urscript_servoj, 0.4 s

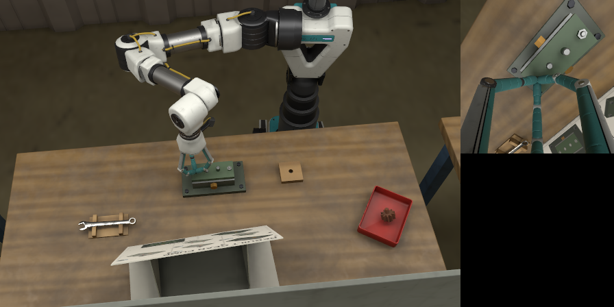R joints 102 75 -77 124 101 -104 30, 486 -370 77, 1 0 -100, 94 34 0, 1, tips 0 -7 197, 6 4 198, -6 3 198. Torso joints 252. Base. Camera 1268 -206 1423, -53 -4 -85, -4 100 -2
servoj([1.7877, 1.3072, -1.3475, 2.1587, 1.7552, -1.8146, 0.5313])
rq_move(254)
set_thumb([0.000, -0.007, 0.197])
set_index([0.006, 0.004, 0.198])
set_middle([-0.006, 0.003, 0.198])
set_torso([0.252])
set_base([0.000, 0.000, 0.0000])

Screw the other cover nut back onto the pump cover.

servoj([1.8136, 1.3099, -1.3899, 2.1618, 1.7539, -1.8016, 1.6174])
rq_move(240)
set_thumb([0.000, 0.006, 0.192])
set_index([-0.012, -0.007, 0.189])
set_middle([0.011, -0.007, 0.189])
set_torso([0.254])
set_base([0.000, 0.000, 0.0001])
